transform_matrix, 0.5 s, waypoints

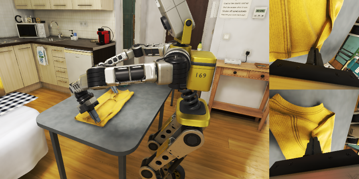R 450 -155 33, -53 10 -84, -85 -6 53, 3. L 423 193 23, -57 11 -82, -82 7 57, 4. Base. Camera 45 860 545, 23 -88 -41, -97 -26 2
right matrix: -0.005 -0.846 -0.533 0.450 -0.994 -0.056 0.097 -0.155 -0.112 0.530 -0.840 0.033; gripper: 0.003
left matrix: -0.115 -0.816 -0.566 0.423 -0.992 0.067 0.105 0.193 -0.048 0.574 -0.818 0.023; gripper: 0.004
base: 0.000 0.000 0.000

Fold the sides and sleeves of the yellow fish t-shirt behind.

right matrix: -0.004 -0.845 -0.534 0.459 -0.994 -0.057 0.097 -0.155 -0.113 0.531 -0.840 0.032; gripper: 0.000
left matrix: -0.115 -0.818 -0.564 0.432 -0.992 0.067 0.105 0.196 -0.048 0.571 -0.819 0.027; gripper: 0.000
